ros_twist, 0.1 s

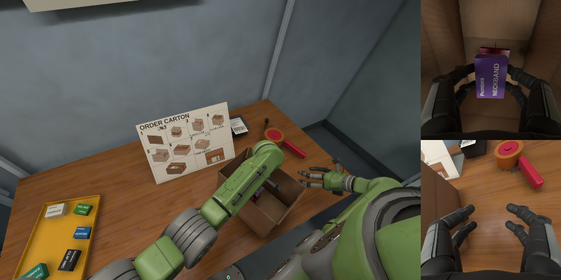R 406 -492 114, 66 33 -68, 22 -94 -25, 56, tips 18 -36 146, 18 36 147, -18 36 147, -18 -36 147. L 402 -248 105, 7 -2 -100, -56 83 -6, 48, tips 18 32 147, 18 -32 147, -18 -32 147, -18 32 147. Base. Camera 108 -17 805, 63 -11 -77, -18 -98 0

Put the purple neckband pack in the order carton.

right_twist: {linear: {x: 0.000, y: 0.000, z: 0.000}, angular: {x: 0.00, y: 0.00, z: 0.00}}
right_gripper: {position: 0.055}
right_thumb: {thumb_x: 0.000, thumb_y: 0.000, thumb_z: 0.000}
right_index: {index_x: 0.000, index_y: 0.000, index_z: 0.000}
right_middle: {middle_x: 0.000, middle_y: 0.000, middle_z: 0.000}
right_ring: {ring_x: 0.000, ring_y: 0.000, ring_z: 0.000}
left_twist: {linear: {x: -0.042, y: -0.010, z: -0.137}, angular: {x: 0.15, y: 0.14, z: -0.03}}
left_gripper: {position: 0.033}
left_thumb: {thumb_x: 0.000, thumb_y: 0.000, thumb_z: 0.000}
left_index: {index_x: 0.000, index_y: 0.000, index_z: 0.000}
left_middle: {middle_x: 0.000, middle_y: 0.000, middle_z: 0.000}
left_ring: {ring_x: 0.000, ring_y: 0.000, ring_z: 0.000}
cmd_vel: {linear: {x: 0.000, y: 0.000}, angular: {z: 0.00}}
